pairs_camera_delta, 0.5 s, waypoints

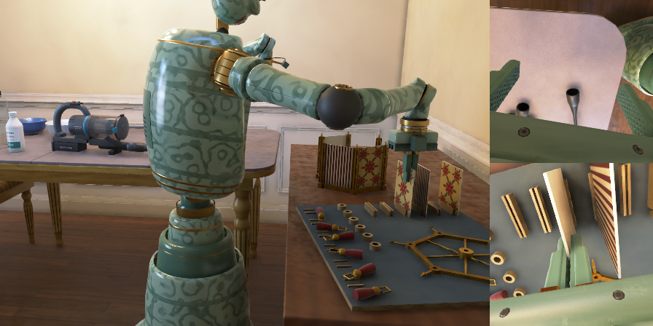R 426 36 1149, -1 97 25, 100 -1 8, 1. L 79 -269 1814, 0 97 25, -28 24 -93, 110. Base. Camera 435, 1 -97 -25

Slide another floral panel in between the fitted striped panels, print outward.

R: position x=-11 y=-162 z=-20 rotation rx=+0.0 ry=+0.5 rz=+0.0 grip=-1 | L: position x=+0 y=+0 z=+0 | base forward=+0 left=+0 turn_left=+0.0
